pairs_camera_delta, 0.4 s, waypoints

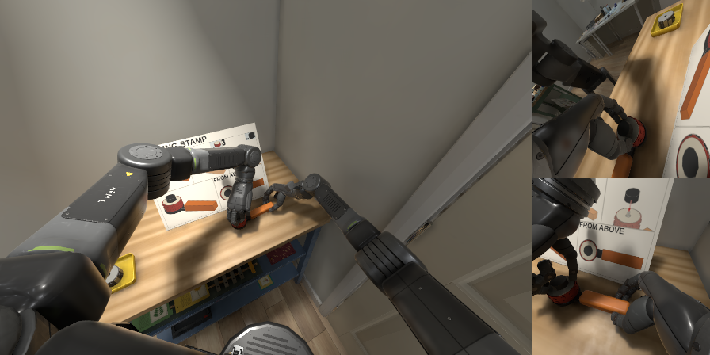R 11 112 787, -50 77 40, -47 -63 62, 23, tips 15 28 124, 23 65 125, 6 66 125, -11 43 56, -22 42 50. L -102 135 717, 0 70 71, 26 -69 68, 36, tips 14 -21 124, 24 -72 125, 6 -72 125, -10 -41 61, -21 -40 55. Base. Camera 659, 0 -70 -71

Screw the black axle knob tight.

R: position x=+1 y=+0 z=+0 rotation rx=-0.1 ry=+0.4 rz=+0.3 grip=-15 thumb thumb_x=+2 thumb_y=+22 thumb_z=-7 index index_x=-1 index_y=-11 index_z=-3 middle middle_x=-1 middle_y=-10 middle_z=-3 ring ring_x=+0 ring_y=-1 ring_z=+0 little little_x=+0 little_y=+0 little_z=+0 | L: position x=+0 y=+1 z=+0 rotation rx=-0.1 ry=-21.5 rz=-21.9 grip=+1 thumb thumb_x=+0 thumb_y=+0 thumb_z=+0 index index_x=+0 index_y=+0 index_z=+0 middle middle_x=+0 middle_y=+0 middle_z=+0 ring ring_x=+0 ring_y=+0 ring_z=+3 little little_x=+0 little_y=+0 little_z=+3 | base forward=+0 left=+0 turn_left=+0.0
